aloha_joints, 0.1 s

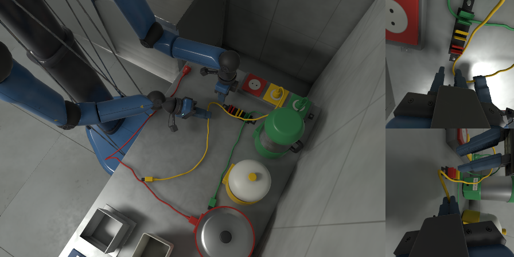R joints -48 -1 82 -46 -29 -36, 489 116 45, 81 36 -47, 43 19 88, 5. L joints 3 11 93 6 -103 2, 507 215 70, 2 -10 -100, 5 -99 10, 27. Torso joints 756. Base. Camera 701 -285 1174, -20 27 -94, 86 51 -4
[0.049, 0.196, 1.617, 0.099, -1.801, 0.026, 0.29, -0.830, -0.014, 1.425, -0.809, -0.504, -0.622, 0.06, 0.756, 0.000, 0.000, 0.000]

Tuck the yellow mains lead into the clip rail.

[-0.009, 0.292, 1.454, 0.041, -1.860, 0.016, 0.29, -0.830, -0.014, 1.425, -0.808, -0.503, -0.623, 0.06, 0.756, 0.000, 0.000, 0.000]
